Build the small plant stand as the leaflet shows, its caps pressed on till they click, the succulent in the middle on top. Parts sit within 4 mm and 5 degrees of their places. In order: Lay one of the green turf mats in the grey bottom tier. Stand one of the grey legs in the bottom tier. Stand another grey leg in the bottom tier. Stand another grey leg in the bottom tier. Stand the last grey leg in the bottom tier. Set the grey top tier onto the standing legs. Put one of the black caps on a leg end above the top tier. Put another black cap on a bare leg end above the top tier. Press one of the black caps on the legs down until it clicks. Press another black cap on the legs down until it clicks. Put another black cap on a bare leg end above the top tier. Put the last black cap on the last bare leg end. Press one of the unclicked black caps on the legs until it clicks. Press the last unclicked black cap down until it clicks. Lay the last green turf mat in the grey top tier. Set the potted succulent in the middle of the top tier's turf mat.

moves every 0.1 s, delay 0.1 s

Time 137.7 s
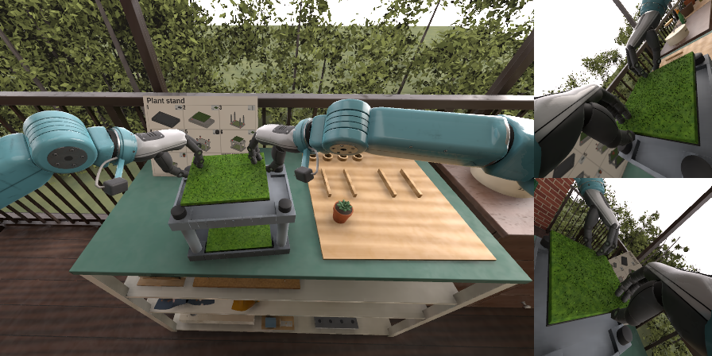C544 R498575344474594523428466560022t511527625i524564625m506564625e598536296 L457575340522594527440534428021t512473624i524438625m506436625e378555265 E500544

R501508499 L505508499
R504515498 L507515499500501500500
R505516498500501500500 L508515500
R503511499 L507511500
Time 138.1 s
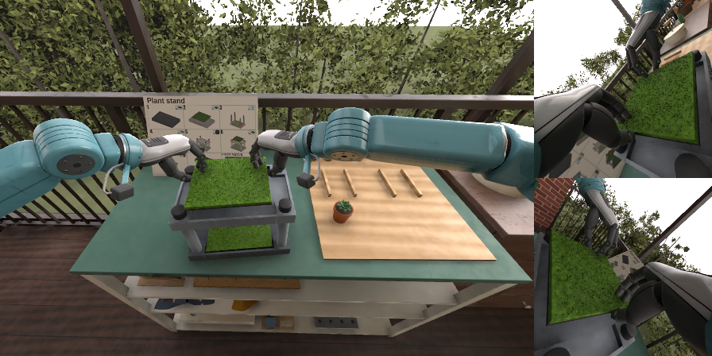C544 R500579344474594523428466561021t511527625i524564625m506564625e599539295 L459579340521594527439534429021t512473624i524438625m506436625e378557265 E500544

R501506499 L505507499
R500503499 L503503499
R499502499500500501500 L503501500
hold
